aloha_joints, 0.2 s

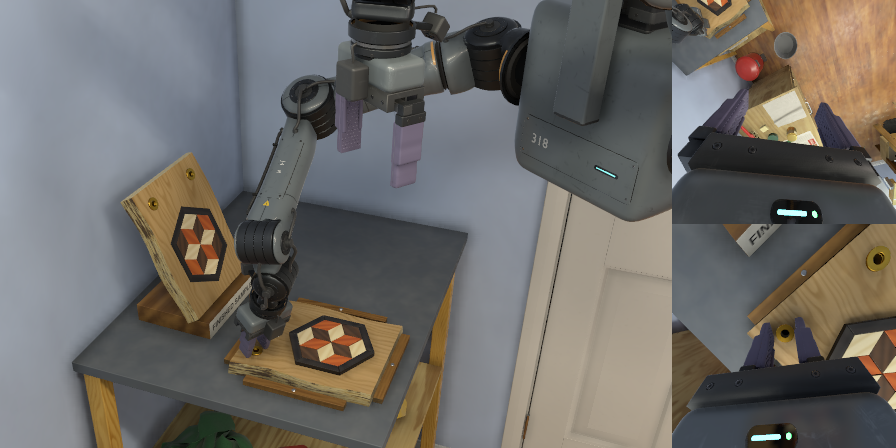R joints 69 38 -106 78 -69 -27 35, 479 -353 889, 5 -34 -94, -99 -13 0, 31. L joints 146 -5 -139 64 -80 72 139, 530 72 1472, 0 0 -100, 0 100 0, 94. Torso joints 743. Base. Camera 1003 701 1839, -48 -72 -50, -84 55 2
[2.549, -0.093, -2.424, 1.109, -1.393, 1.251, 2.420, 1.00, 1.196, 0.670, -1.848, 1.363, -1.210, -0.478, 0.616, 0.33, 0.743, 0.000, 0.000, 0.000]

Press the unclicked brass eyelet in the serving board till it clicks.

[2.549, -0.093, -2.424, 1.109, -1.393, 1.251, 2.420, 1.00, 1.196, 0.670, -1.847, 1.363, -1.211, -0.478, 0.616, 0.41, 0.743, 0.000, 0.000, 0.000]
